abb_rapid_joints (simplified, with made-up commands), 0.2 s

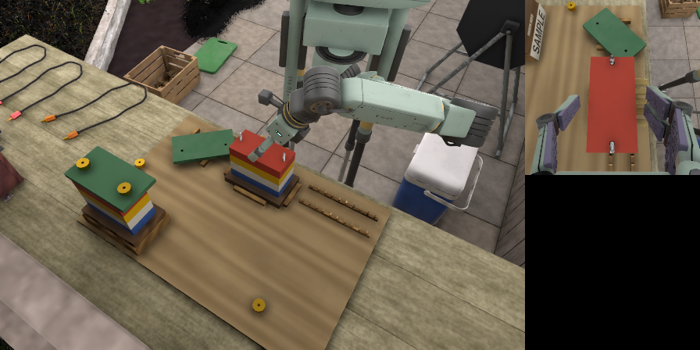R joints -61 101 58 129 43 82 33, 493 -143 170, -17 -47 -87, -94 34 0, 90. Torso joints 617. Base. Camera 1076 -22 824, -59 -13 -80, -21 98 0
MoveAbsJ [-61.4,101.0,57.5,129.1,43.5,81.8,33.4], v10, fine, tool0;
g_MoveTo 89.9;
Set_torso [616.8];
Set_base [0.0,0.0,0.0];

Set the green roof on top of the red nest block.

MoveAbsJ [-61.4,101.1,57.3,128.9,43.3,81.9,33.3], v20, fine, tool0;
Set_base [0.0,-0.1,0.0];
